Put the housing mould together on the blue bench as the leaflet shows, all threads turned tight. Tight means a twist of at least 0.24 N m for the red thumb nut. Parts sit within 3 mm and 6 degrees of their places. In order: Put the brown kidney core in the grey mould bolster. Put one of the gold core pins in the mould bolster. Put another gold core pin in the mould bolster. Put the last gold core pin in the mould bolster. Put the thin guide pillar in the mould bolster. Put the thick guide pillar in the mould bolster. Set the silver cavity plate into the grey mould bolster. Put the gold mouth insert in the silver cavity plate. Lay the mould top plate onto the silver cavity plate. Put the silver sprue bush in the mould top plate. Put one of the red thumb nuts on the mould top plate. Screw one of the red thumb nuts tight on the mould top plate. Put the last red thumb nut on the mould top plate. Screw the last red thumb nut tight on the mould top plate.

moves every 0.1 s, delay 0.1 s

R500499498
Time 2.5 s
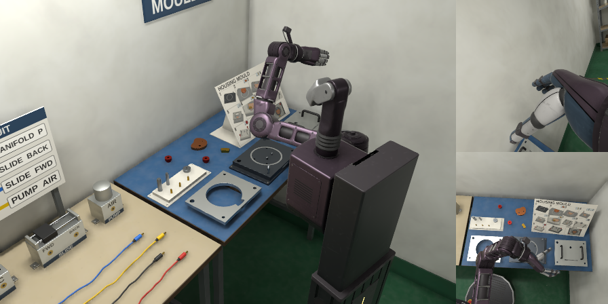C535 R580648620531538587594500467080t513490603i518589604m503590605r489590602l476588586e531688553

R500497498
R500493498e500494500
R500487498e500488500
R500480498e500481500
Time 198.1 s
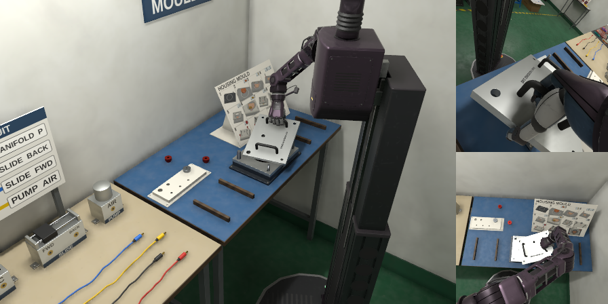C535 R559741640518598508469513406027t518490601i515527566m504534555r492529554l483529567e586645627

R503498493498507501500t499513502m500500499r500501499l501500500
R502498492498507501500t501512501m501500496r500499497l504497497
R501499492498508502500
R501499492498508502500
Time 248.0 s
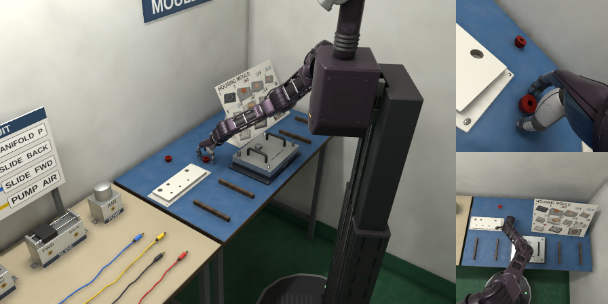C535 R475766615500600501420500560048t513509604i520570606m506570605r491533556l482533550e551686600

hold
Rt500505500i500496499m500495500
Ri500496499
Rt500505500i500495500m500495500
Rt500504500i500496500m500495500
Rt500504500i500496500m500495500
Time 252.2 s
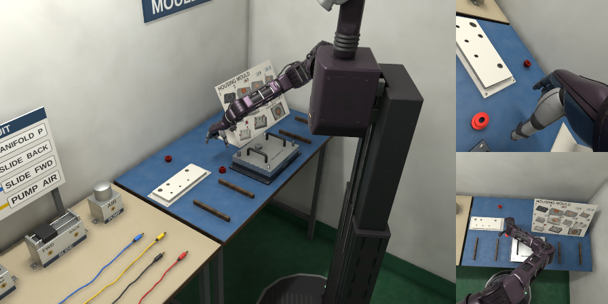C535 R487742609500600502404499528048t513498605i513579606m505537562r492533555l482533550e568670621

R508505480515496496500t500506500i500496500
R509512476520495495500t500510500i501489500m500500499r500501499
R510519476524494495500t500502500i500497500m500500501r500501500
R509525479526493495500m500500501
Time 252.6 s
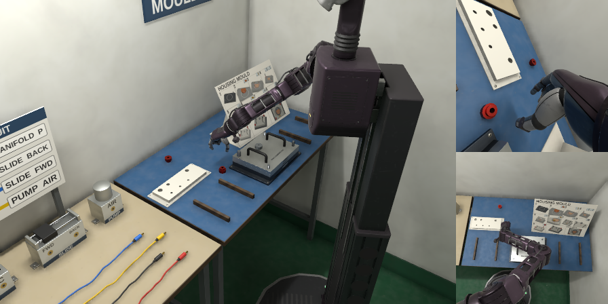C535 R491747601506596529402499521028t513511605i513567606m505537562r492534555l482533550e566679614

R506528483525493495500t500499500i500502500
R503525488520495496500
R502518493514497498500i500499500m500500499
R502511496509498499500
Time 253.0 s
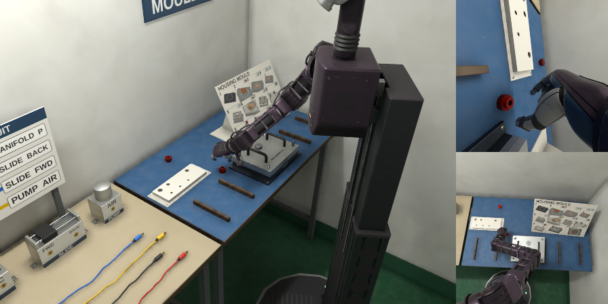C535 R493756597507583555401500513030t513509605i513569606m505537563r492534555l482533550e563688603

R501505498
hold
hold
R500503499
R500507499
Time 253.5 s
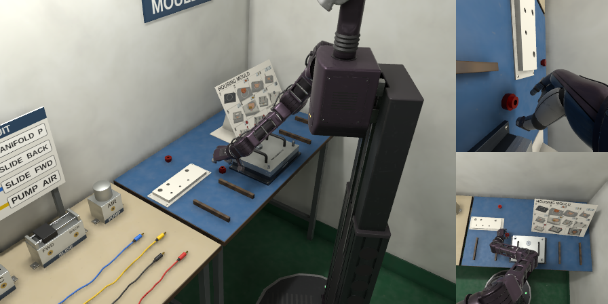C535 R493758597507581558401500512030t513510605i513568606m505537562r492534555l482533550e562689602

R500513499500499500500
R500517500
R500517500
R500515499
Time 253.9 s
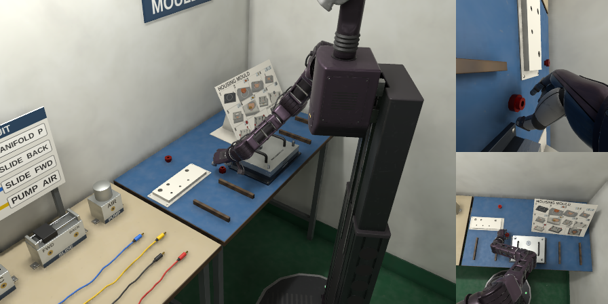C535 R493764597507581559401500512030t513510605i513568606m505537562r492534555l482533550e561691598

R500511499
R500507499
hold
hold
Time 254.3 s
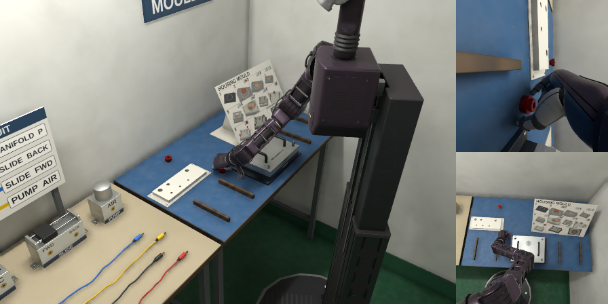C535 R493767597507581559401500512030t512509605i513568605m505537562r492534555l482533550e561692596

hold
Rt501504500i500495500
hold
hold
Rt501504500i500494500
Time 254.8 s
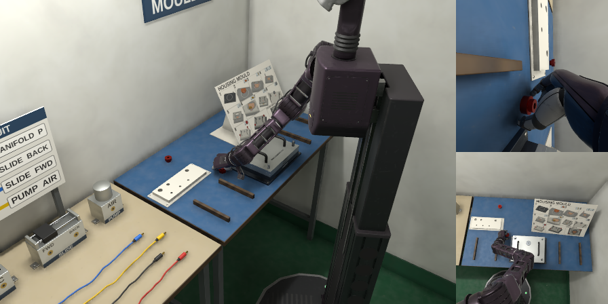C535 R493768597507581558401500511026t512511605i512565606m505537562r492534555l482533550e561692596

Rt501505500
Ri500494500
Rt501505500i500493500
Rt501505500i501493500
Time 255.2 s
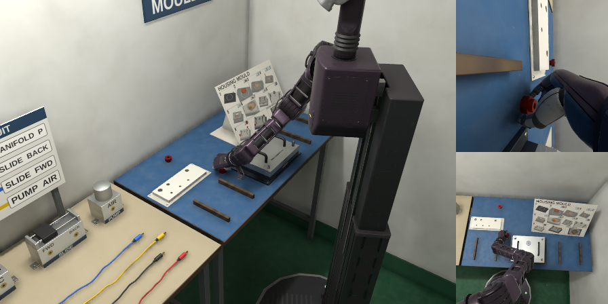C535 R493768597507581558401500511020t511515605i512560606m505537562r492534555l482533550e561692596

Rt501506500i501492500
Rt501506500i501492500
Rt501505499i501493498
Rt501510497i502488496m500500498r500500498l501500499
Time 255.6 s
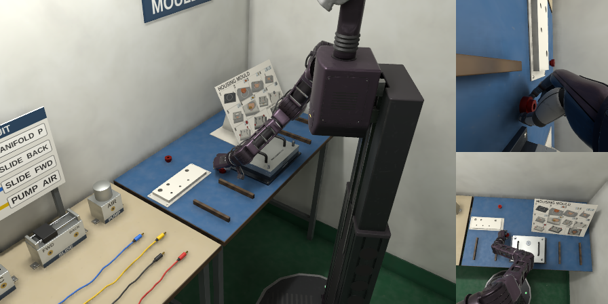C535 R492767597506581558401499511016t512517605i512557607m505537562r492534555l482533550e561692596

R501501500t502516496i503483494m500500497l501500498
Rt502517496r500500498
R501499500t502517496m500500497r500500498l501500498e498497504
R501495499499500499500r500500498l500500498
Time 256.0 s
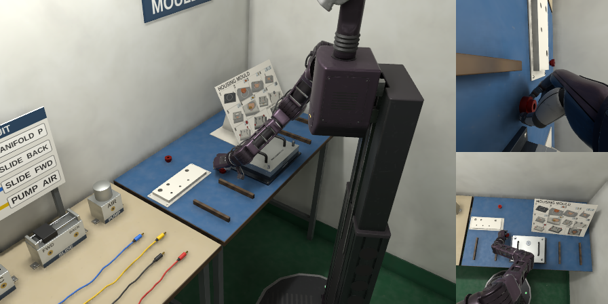C535 R493767597506581558401500511015t512518604i513555605m505537559r492534553l483533548e561692597

R501489498497499500500t502514497i502486496m500500497r500500498
R501482496494497500500t501509499i501491498r500500498l500500498
R503477493491494501500t501508499i501492498m500500497r500500498
R504473489488493501500t501509498r500500498l500501498
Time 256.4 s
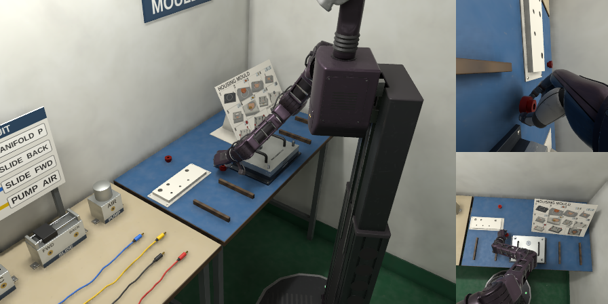C535 R493761595504585552400500507016t512517605i513556606m505537556r492534550l482533545e563688603

R505474485485492500500t501511498i501490498m500501498r500501498
R505477481484491500500t501513497i501488497
R506481477483491499500t501514497i502487496m500501499r500501498l500501499
R507485474483491499500t502515496i503485495
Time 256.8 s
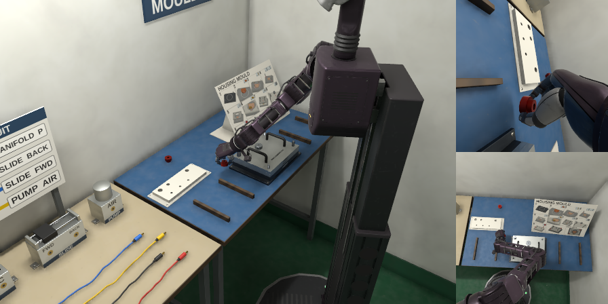C535 R495752587499595533400500495016t512518605i512556606m505538553r492535548l482534544e567681612

R507489472483490498500t502517496i503484495
R508494471484490498500r499501499
R507497470484491497500
R507499470483491496500
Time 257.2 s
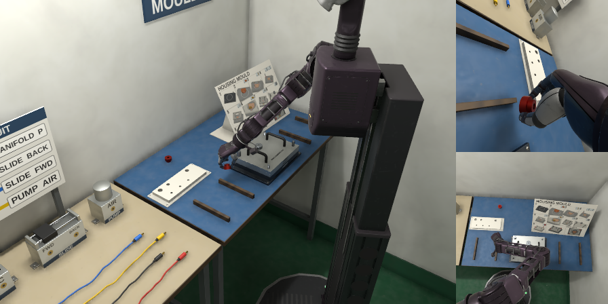C535 R498749577498599513401500483016t512518604i513555606m505538553r492536547l482535543e568678615

R507499470483491496500
R507500470484491496500e491493503
R507500470484491495500
R506499470484491495500
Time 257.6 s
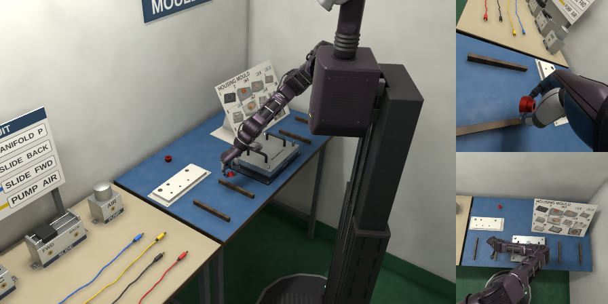C535 R501749562505599487405500469016t512518604i513555606m505538553r491536547l482535543e565675616

R506498471485491494500
R506498474487492495500
R505497478489493495500
R503498484492495497500t502514497i501487496m500500499
